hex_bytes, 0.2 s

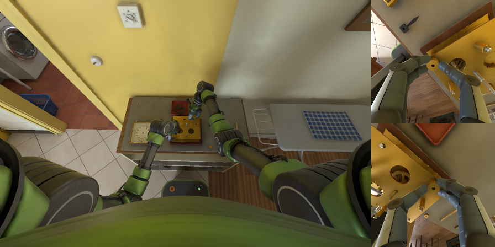R 60 835 475, 1 100 0, 70 0 71, 17, tips 0 -19 145, 12 16 147, -12 15 147. L -76 834 339, 0 100 0, 63 0 77, 17, tips 0 19 144, 12 -14 146, -12 -16 146. Base. Head 0 63. Camera 953, 0 89 45, 100 0 0

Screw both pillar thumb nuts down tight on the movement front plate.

8048078058047F8D11FF58008387EA8007CE7F58007C37ED7FA805803808809D10FDC8007DB7F98008127FD8008177FB800800800800800
